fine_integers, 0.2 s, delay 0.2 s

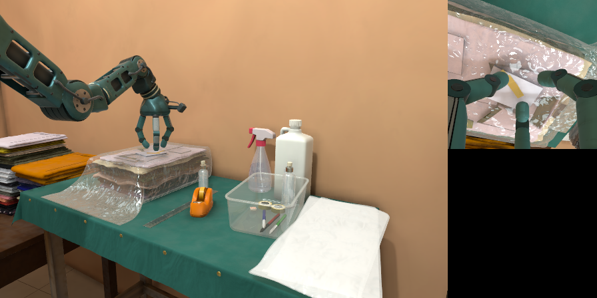R 659 109 151, -1 2 -100, -98 20 2, 42, tips 0 -28 153, 26 15 153, -26 15 152. Camera -76 -643 351, 81 54 -21, 55 -83 0
65925,10858,15107,19918,-24281,-339,4200,0,-2801,15278,2609,1506,15265,-2577,1488,15245

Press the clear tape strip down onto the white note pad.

66059,11238,14862,19086,-24893,-277,3297,0,-2381,15179,2075,1229,15165,-2128,1231,15145
